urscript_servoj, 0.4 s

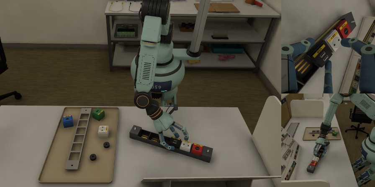R joints 13 40 113 81 45 -93, 471 54 54, 26 63 -73, 94 -1 33, 66, tips 0 -41 147, 34 20 146, -36 21 147. Torso joints 244. Base. Camera 1164 -128 855, -79 2 -62, 1 100 2
servoj([0.2271, 0.6958, 1.9740, 1.4133, 0.7843, -1.6208])
rq_move(137)
set_thumb([0.000, -0.041, 0.147])
set_index([0.034, 0.020, 0.146])
set_middle([-0.036, 0.021, 0.147])
set_torso([0.244])
set_base([0.000, 0.000, 0.0000])

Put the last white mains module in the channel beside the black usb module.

servoj([0.2988, 0.5879, 2.0419, 1.3914, 0.7975, -1.5637])
set_index([0.035, 0.020, 0.146])
set_base([0.000, 0.000, 0.0001])
